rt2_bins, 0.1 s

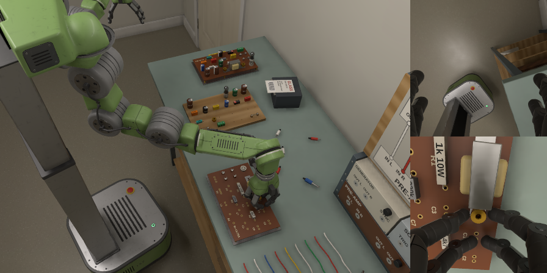R 393 -576 43, -2 -8 -100, 98 -18 0, 21, tips 18 -18 147, 18 19 146, -18 10 144, -18 -9 144. L 441 446 191, 0 0 -100, 80 -60 0, 126, tips 18 74 147, 18 -74 147, -18 -74 147, -18 74 147. Base. Camera -102 -962 1124, 36 52 -77, 82 -58 -1

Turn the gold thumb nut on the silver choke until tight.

0 131 128 128 128 128 163 229 128 129 128 128 127 128 128 128 128 128 128 128 128 128 128 128 128 128 0 128 128 128 128 128 128 128 128 128 128 128 128 128 128 128
